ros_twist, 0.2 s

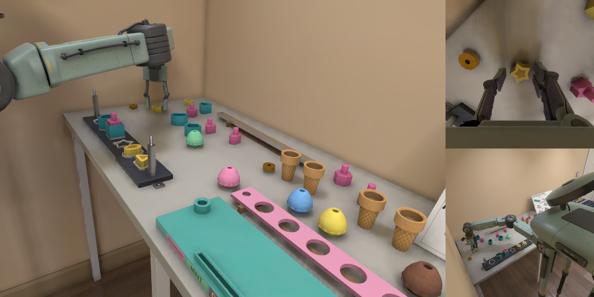R 736 393 31, 0 0 -100, 84 -55 0, 52. Base. Camera 264 -677 370, 55 73 -41, 82 -58 6

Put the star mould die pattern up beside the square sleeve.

twist: {linear: {x: -0.001, y: -0.001, z: -0.011}, angular: {x: 0.00, y: 0.00, z: 0.00}}
gripper: {position: 0.052}
cmd_vel: {linear: {x: 0.000, y: 0.000}, angular: {z: 0.00}}
